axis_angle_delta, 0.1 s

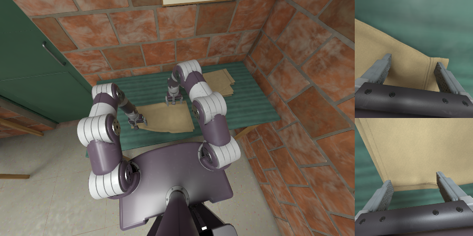R 523 -118 888, 1 0 -100, 5 100 0, 92. L 453 180 797, 1 1 -100, 14 99 1, 92. Base. Camera 5 -15 1653, 45 -11 -89, -24 -97 0

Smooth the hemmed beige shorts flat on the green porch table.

right position: 0.0 0.0 0.0
left position: -0.2 0.0 0.4; rotation: -0.76 0.65 0.06 0.5
base: 0.0 0.0 0.0
